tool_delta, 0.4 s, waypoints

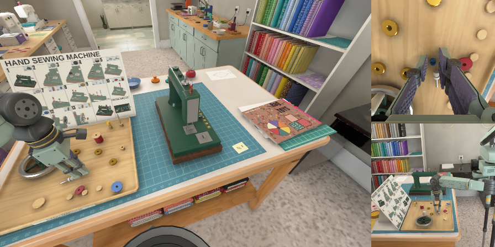R -339 440 260, 8 100 3, 46 0 -89, 19. Base. Head -17 43. Camera 481, 0 68 73, 100 0 0

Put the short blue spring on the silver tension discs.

R499500509500500500500 B500500500
